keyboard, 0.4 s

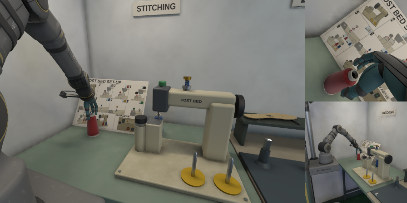R -299 258 652, 0 100 0, -1 0 100, 60, tips 12 3 104, 20 76 105, 5 76 105. Base. Camera 367, 1 27 96, 100 -2 0

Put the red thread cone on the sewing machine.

> f18
